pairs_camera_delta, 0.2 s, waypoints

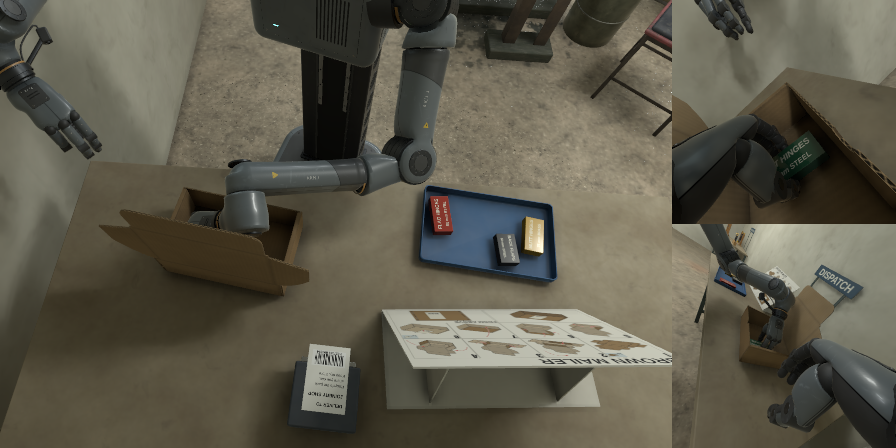R -492 -161 874, 9 53 84, 72 55 -43, 39, tips 17 19 123, 26 75 125, 6 75 124, -13 40 67. L -263 33 970, -5 43 90, 98 20 -5, 37, tips 17 -20 123, 26 -74 125, 6 -73 124, -14 -42 56. Base. Camera 921, 5 -43 -90

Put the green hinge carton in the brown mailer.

R: position x=+0 y=+0 z=+0 grip=-1 thumb thumb_x=+0 thumb_y=+0 thumb_z=+0 index index_x=+0 index_y=+0 index_z=+0 middle middle_x=+0 middle_y=+0 middle_z=+0 ring ring_x=+0 ring_y=+0 ring_z=-1 | L: position x=+0 y=-1 z=-3 rotation rx=+0.0 ry=+0.2 rz=+0.4 grip=-15 thumb thumb_x=+0 thumb_y=-4 thumb_z=+0 index index_x=+0 index_y=+2 index_z=+0 middle middle_x=+0 middle_y=+2 middle_z=+0 ring ring_x=+0 ring_y=+0 ring_z=+0 | base forward=+0 left=+0 turn_left=+0.0
